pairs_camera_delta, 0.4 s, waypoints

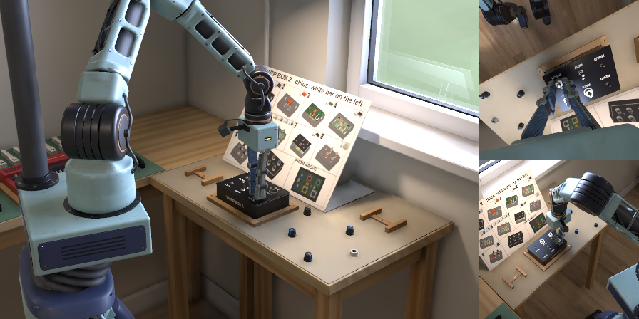R 44 73 1748, 1 91 41, -47 -36 80, 16. Base. Camera 1650, 0 -91 -41

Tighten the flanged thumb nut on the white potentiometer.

position x=+0 y=+0 z=+0 rotation rx=+0.0 ry=+3.9 rz=+1.7 grip=-9 | base forward=+0 left=+0 turn_left=+0.0
